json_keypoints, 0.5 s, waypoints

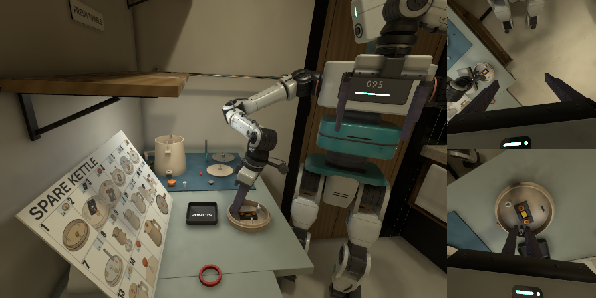R 463 -349 829, 0 -25 -97, 100 0 0, 21. L 439 -37 1137, 0 0 -100, 0 100 0, 128. Base. Camera 1043 -163 1261, -86 -36 -35, -40 91 5
{"right": {"points": [462.8, -318.8, 944.9, 442.5, -348.8, 828.7, 483.1, -348.7, 828.7]}, "left": {"points": [438.9, -37.3, 1257.5, 438.9, 36.7, 1137.5, 438.9, -111.3, 1137.5]}, "base": [0.0, 0.0, 0.000]}

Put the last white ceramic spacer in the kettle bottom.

{"right": {"points": [450.5, -358.1, 989.0, 430.6, -389.9, 872.8, 476.1, -385.8, 872.8]}, "left": {"points": [438.9, -37.3, 1257.4, 438.9, 36.8, 1137.4, 438.9, -111.2, 1137.4]}}
